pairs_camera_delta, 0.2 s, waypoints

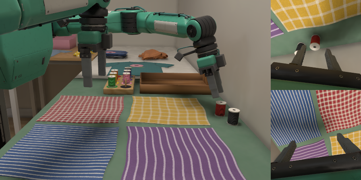R -107 -36 678, -1 96 30, 16 -29 94, 110. L 265 5 815, 29 95 12, 49 -26 83, 51. Base. Camera 321, 1 -96 -29

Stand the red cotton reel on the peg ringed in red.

R: position x=+0 y=+0 z=+0 rotation rx=+0.0 ry=+0.0 rz=+0.1 | L: position x=+3 y=+5 z=-2 rotation rx=+0.0 ry=-0.1 rz=-0.2 | base forward=+0 left=+0 turn_left=+0.0
